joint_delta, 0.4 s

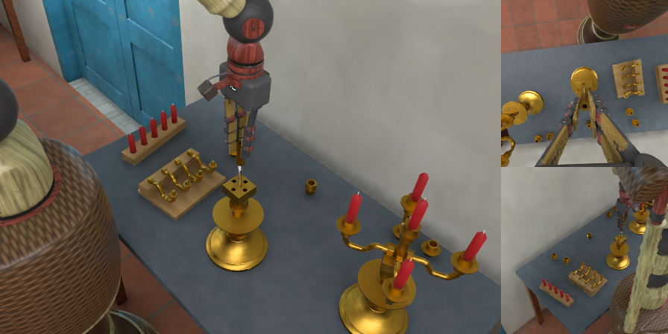R joints 27 -4 33 107 0 45 -28, 431 -205 1079, -1 1 -100, 0 100 1, 17. Torso joints 294. Base. Camera -22 -741 1700, 48 53 -70, 77 -64 4

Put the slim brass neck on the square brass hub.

R499505507501500487501483
